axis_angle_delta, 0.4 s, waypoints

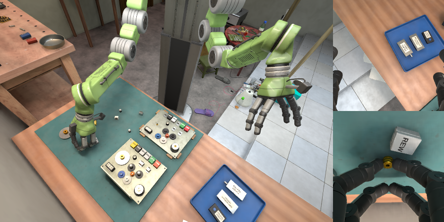R 726 -169 873, 40 -13 -91, 30 95 0, 9, tips 19 -13 147, 18 12 146, -18 7 145, -18 -7 145. L 509 469 1120, 53 36 -77, 56 -83 0, 126, tips 18 74 147, 18 -74 147, -18 -74 147, -18 74 147. Base. Camera 886 219 1518, -58 -16 -80, -35 93 8

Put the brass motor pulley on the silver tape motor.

right position: -0.3 0.7 1.5; rotation: -0.12 -0.65 -0.75 0.3; gripper: 0.0; thumb: 0.0 0.3 -0.1; index: 0.0 -0.4 -0.1; middle: 0.0 -0.1 0.0; ring: 0.0 0.1 0.0
left position: 0.0 0.0 0.0
base: 0.0 0.0 0.0
